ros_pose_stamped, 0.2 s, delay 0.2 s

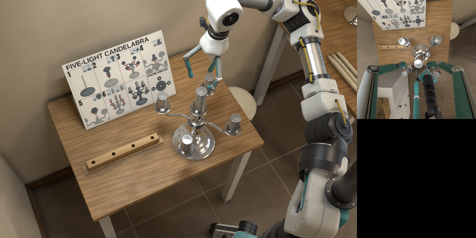R 437 -294 456, 9 7 -99, -97 -23 -10, 65, tips 0 -39 199, 34 20 199, -33 20 199. Base. Camera 303 496 1552, 13 -49 -86, -95 -32 4
pose: {position: {x: 0.4368, y: -0.2939, z: 0.4564}, orientation: {x: -0.783, y: 0.619, z: -0.012, w: 0.053}}
gripper: {position: 0.0652}
thumb: {thumb_x: 0.0000, thumb_y: -0.0389, thumb_z: 0.1992}
index: {index_x: 0.0340, index_y: 0.0195, index_z: 0.1993}
middle: {middle_x: -0.0335, middle_y: 0.0197, middle_z: 0.1995}
base: {forward: 0.0000, left: 0.0000, turn_left: 0.000}

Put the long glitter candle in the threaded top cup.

finished: true
